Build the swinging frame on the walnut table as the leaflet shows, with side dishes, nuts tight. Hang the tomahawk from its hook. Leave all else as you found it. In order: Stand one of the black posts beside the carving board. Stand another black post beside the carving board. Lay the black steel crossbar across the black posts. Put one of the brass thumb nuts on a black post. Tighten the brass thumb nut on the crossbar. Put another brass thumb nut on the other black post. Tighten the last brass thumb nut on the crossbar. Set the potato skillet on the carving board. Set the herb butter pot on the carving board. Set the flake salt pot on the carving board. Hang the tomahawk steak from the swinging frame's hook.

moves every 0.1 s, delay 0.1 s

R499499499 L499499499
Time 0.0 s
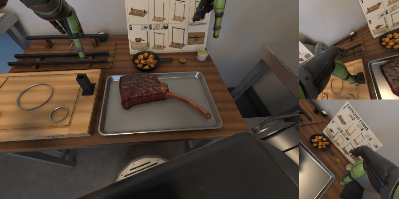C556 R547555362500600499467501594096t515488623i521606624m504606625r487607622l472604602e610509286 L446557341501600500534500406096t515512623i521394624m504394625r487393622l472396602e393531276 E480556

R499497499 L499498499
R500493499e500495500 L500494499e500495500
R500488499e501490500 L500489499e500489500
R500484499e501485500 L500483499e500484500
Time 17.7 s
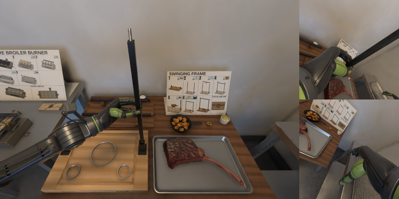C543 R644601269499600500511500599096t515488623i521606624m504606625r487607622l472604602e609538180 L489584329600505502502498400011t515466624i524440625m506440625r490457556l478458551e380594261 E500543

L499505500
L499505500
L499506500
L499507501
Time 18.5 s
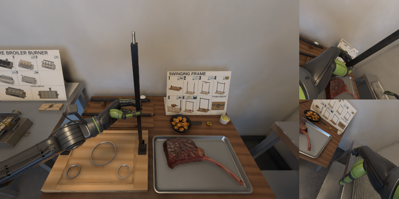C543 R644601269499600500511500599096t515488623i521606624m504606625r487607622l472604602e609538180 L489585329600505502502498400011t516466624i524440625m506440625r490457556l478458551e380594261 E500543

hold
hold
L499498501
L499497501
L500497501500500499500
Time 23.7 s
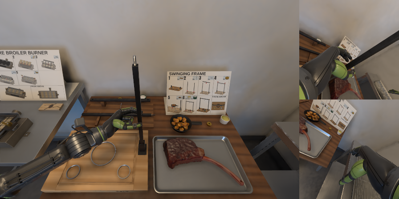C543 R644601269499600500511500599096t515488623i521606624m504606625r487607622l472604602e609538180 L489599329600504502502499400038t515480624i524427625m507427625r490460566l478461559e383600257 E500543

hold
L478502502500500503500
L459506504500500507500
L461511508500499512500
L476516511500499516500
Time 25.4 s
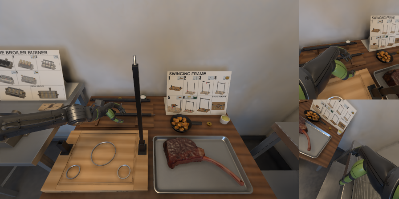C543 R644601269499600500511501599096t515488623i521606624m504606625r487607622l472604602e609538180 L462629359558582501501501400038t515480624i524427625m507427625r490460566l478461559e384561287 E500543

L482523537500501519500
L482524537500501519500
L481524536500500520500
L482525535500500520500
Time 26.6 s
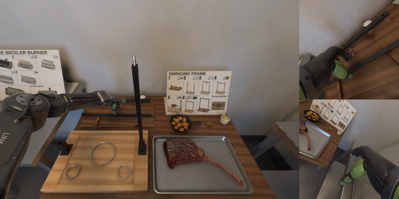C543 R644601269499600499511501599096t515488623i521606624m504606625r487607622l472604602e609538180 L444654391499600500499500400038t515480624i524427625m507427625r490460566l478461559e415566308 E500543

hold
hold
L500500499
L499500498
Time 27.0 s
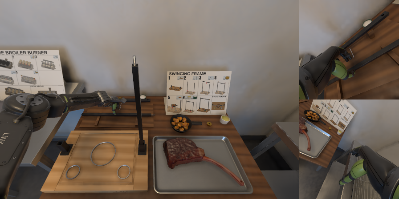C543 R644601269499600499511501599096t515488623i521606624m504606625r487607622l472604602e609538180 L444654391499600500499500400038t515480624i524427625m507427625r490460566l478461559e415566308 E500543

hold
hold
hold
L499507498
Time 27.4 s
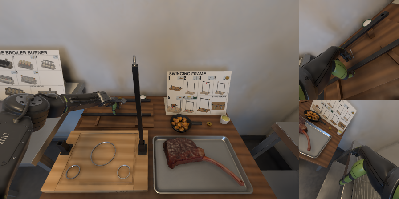C543 R644601269499600499510501599096t515488623i521606624m504606625r487607622l472604602e609538180 L444654391499600500499500400038t515480624i524427625m507427625r490460566l478461559e414566308 E500543

L499515497
L500519497499500499500
L499517498
L499513499
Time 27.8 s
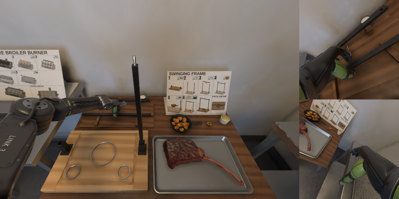C543 R644601269499600499511501599096t515488623i521606624m504606625r487607622l472604602e609538180 L444661390500600499499499400038t515480624i524427625m507427625r490460566l478461559e416571308 E500543

L499510499
hold
L499501499
hold
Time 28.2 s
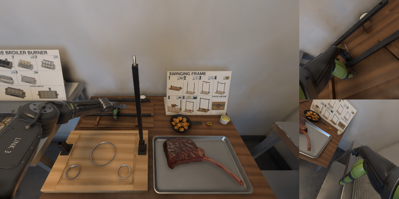C543 R644601269499600499511501599096t515488623i521606624m504606625r487607622l472604602e609538180 L444664390500600499499499400038t515480624i524427625m507427625r490460566l478461559e418574308 E500543

hold
Lt500488500i500511500m500511500
hold
Lt500489500i499511500m500511500
Lt500499500i499500500m500501500
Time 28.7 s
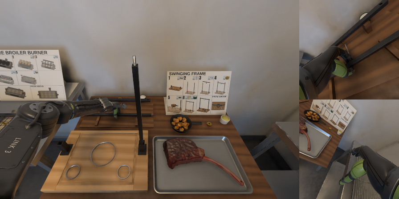C543 R644601269499600499511501599096t515488623i521606624m504606625r487607622l472604602e609538180 L444664390500600499499499400015t515468624i524438625m507438625r490460566l478461559e418574308 E500543

Lt500493498i499503499m499503499r500500499l500500499
Lt501484495i499507498m499507497r500500497l501500497
Lt502478492i499511497m499511496
L499499500r500500497
Li499510497r500500497l501500498
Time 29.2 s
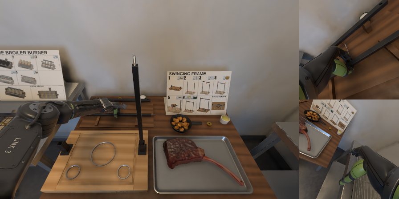C543 R644601269499600499511501599096t515488623i521606624m504606625r487607622l472604602e609538180 L444664390500600499499499400011t515466624i523440625m506440625r490460563l479461557e418574308 E500543

Ll501500498
Lr500500497l500500498
Ll500500498
Lr500499497l500500498
L500490500
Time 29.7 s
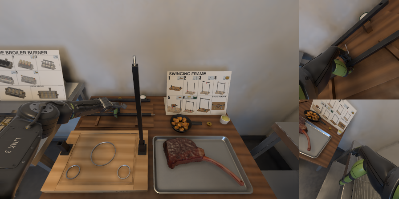C543 R644601269499600499511501599096t515488623i521606624m504606625r487607622l472604602e609538180 L444664390500600499499499400011t515466624i524440625m506440625r490460559l479461554e418574308 E500543

L500474500501500499500r500499498l500499498
L502459504503499497500e484472498
L506451507506497493500e484473499
L509451511508496489500r500499499l500499499e484479496
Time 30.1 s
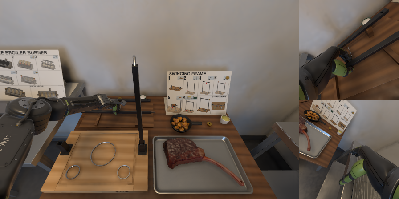C543 R644601268499600499510501599096t515488623i521606624m504606625r487607622l472604602e609538180 L445653391503600503500503400011t515465624i524440625m506440625r490459557l479460552e412565307 E500543

L509457513509496486500e485487494
L506461514510495485500e487493495
L502461514510494485500i498510496r499499499l500499500
L497460513510494485500
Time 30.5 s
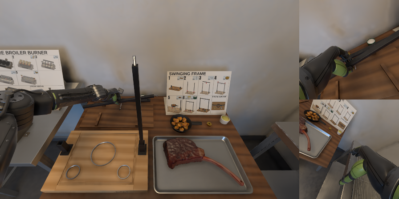C543 R644601269499600499511501599096t515488623i521606624m504606625r487607622l472604602e609538180 L450635398521596517509515402011t515465624i524440625m506439625r490458556l478459551e406561305 E500543

L492460511511494485500
L487461510511494485500
L482461509510494485500
L478462507510493485500
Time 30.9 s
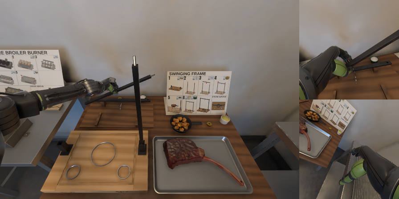C543 R644601268499600499510501599096t515488623i521606624m504606625r487607622l472604602e609538180 L447618404539586534523527406011t515465624i524440625m506440625r490457556l478458551e398562299 E500543

L476463505510492485500
L475465503510492485500
L475466502510492486500
L476469500510492486500
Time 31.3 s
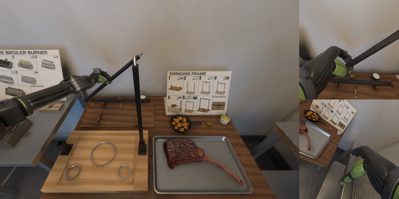C543 R644601269499600499511501599096t515488623i521606624m504606625r487607622l472604602e609538180 L437603407551569550539533414011t515466624i524440625m506440625r490457556l478458551e390568292 E500543

L478471499510492486500
L480475497510491486500
L483477495509491486500e495522485
L485480492509491486500e498523487
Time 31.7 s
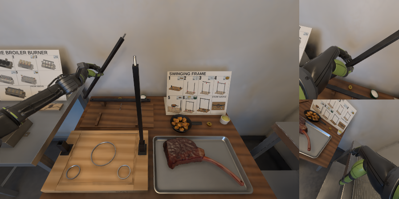C543 R644601269499600499511501599096t515488623i521606624m504606625r487607622l472604602e609538180 L428591407556550566557534425011t515466624i524440625m506440625r490457556l478458551e387577286 E500543

L487481491509490485500e500525487
L488485488508490485500e502527487
L488486486507490485500
L485487484507490485500
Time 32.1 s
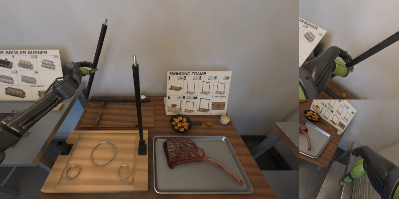C543 R644601269499600499510501599096t515488623i521606624m504606625r487607622l472604602e609538180 L422583403554530578573529438011t514466624i524440625m506440625r490457556l478458551e387587280 E500543

L482488482506490485500
L477488480505490485500
L472487479504490485500
L467487478504489485500e498513481
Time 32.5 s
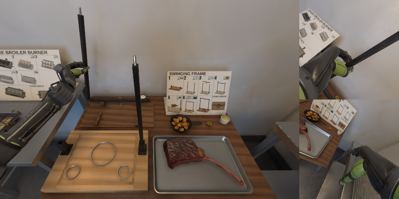C543 R644601269499600499511501599096t515488623i521606624m504606625r487607622l472604602e609538180 L412578395545510589588513454011t514466624i524440625m506440625r490457556l478458551e386594272 E500543

L463486477504489485500e501516481
L469489481503491488500t504481493m500510495e502514485
L484494491501496494500e502508493
hold
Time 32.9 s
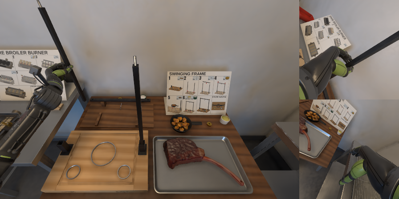C543 R644601269499600500511500599096t515488623i521606624m504606625r487607622l472604602e609538180 L399573388535500594594500465011t515466624i524440625m506440625r490457556l478458551e387600267 E500543

hold
L501499500
B498497504
B493488516
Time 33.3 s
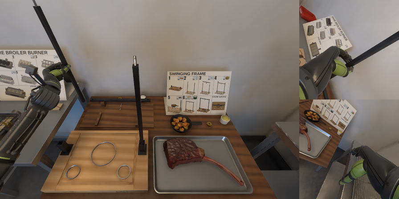C543 R644601269499600499511501599096t515488623i521606624m504606625r487607622l472604602e610538180 L399574388535500594594499465011t515466624i524440625m506440625r490457556l478458551e387600266 E500543

B486475533
B480462549
B476453561
B474449566
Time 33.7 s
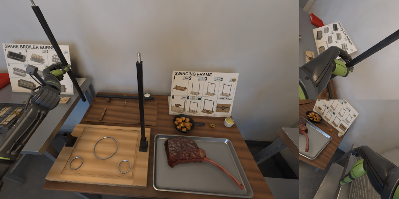C543 R646600268500600499511501599096t515488623i521606624m504606625r487607622l472604602e615538180 L401574388535500594594499465011t515466624i524440625m506440625r490457556l478458551e391600261 E500543

B474449566
B476453562
B480461552
B486472537
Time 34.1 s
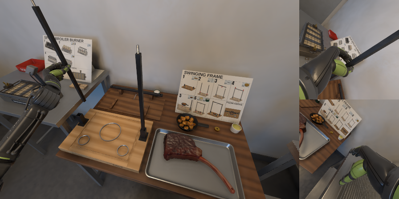C543 R644601269499600500511500599096t515488623i521606624m504606625r487607622l472604602e611538182 L399573388535500594594500465011t515466624i524440625m506440625r490457556l478458551e387600265 E500543

B493485519
hold
hold
hold
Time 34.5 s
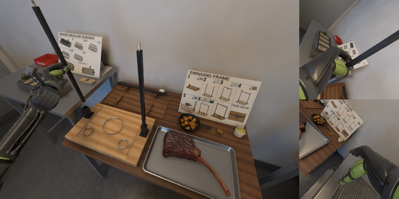C543 R643601269500600499510501599096t515488623i521606624m504606625r487607622l472604602e609537180 L398574388535501594594499465011t515466624i524440625m506440625r490457556l478458551e386600266 E500543

hold
hold
hold
hold
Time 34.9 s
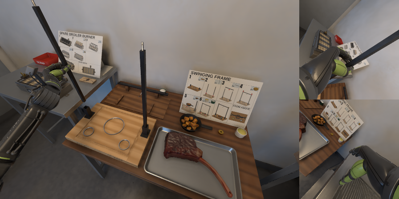C543 R644601269499600500511501599096t515488623i521606624m504606625r487607622l472604602e609538180 L399573388535500594594499465011t515466624i524440625m506440625r490457556l478458551e387600267 E500543

hold
hold
L497509499
L497517497e508514494
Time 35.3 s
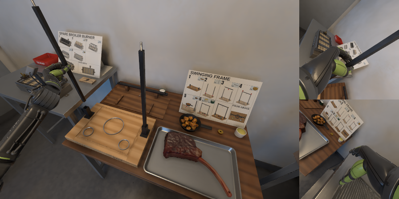C543 R644601269499600500511501599096t515488623i521606624m504606625r487607622l472604602e609538180 L399574388535500594594500465011t515466624i524440625m506440625r490457556l478458551e387600266 E500543

L498518498e511516494
L499512499e510512497
Le506507499
L500501499
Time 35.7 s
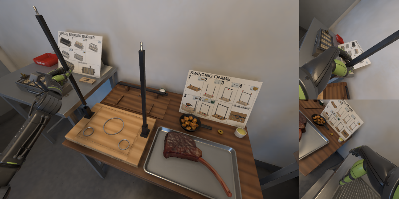C543 R644601269499600500511501599096t515488623i521606624m504606625r487607622l472604602e609538180 L398581388535501594594500465011t515466624i524440625m506440625r490457556l478458551e391606264 E500543

hold
hold
hold
hold
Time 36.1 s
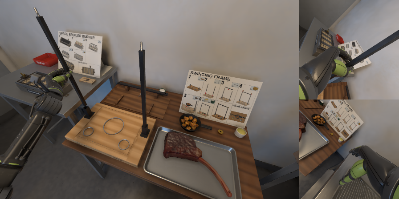C543 R644601269499600500510501599096t515488623i521606624m504606625r487607622l472604602e609538180 L399581387535501594594500465011t515466624i524440625m506440625r490457556l478458551e391606264 E500543

L500500499500499500500
L500502498
L500503497499499500500t504480493i498510497
L500503497
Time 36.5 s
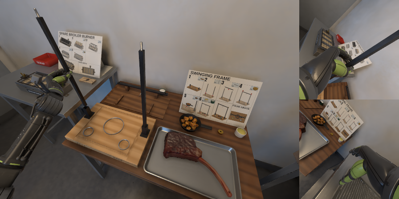C543 R644601269499600500511501599096t515488623i521606624m504606625r487607622l472604602e609538180 L399582387534501594594499466011t515466624i523440625m506440625r490457556l478458551e392607264 E500543

hold
hold
hold
hold
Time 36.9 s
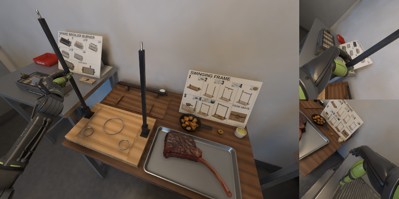C543 R644601269499600500511501599096t515488623i521606624m504606625r487607622l472604602e609538180 L399583387534502594594499466011t516466624i523440625m506440624r490457556l478458551e392607263 E500543

hold
L499500499501500501500
L499501499502500502500
L500503499502500501500
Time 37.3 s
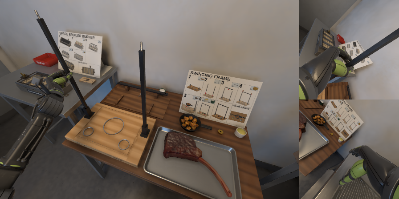C543 R644601269499600500511501599096t515488623i521606624m504606625r487607622l472604602e609538180 L398583386534501594594500466011t516466624i523440625m506440624r490457556l478458551e392608263 E500543

L500504499
L500504499e501502498
L500504500e500501499
L500504500e501502499
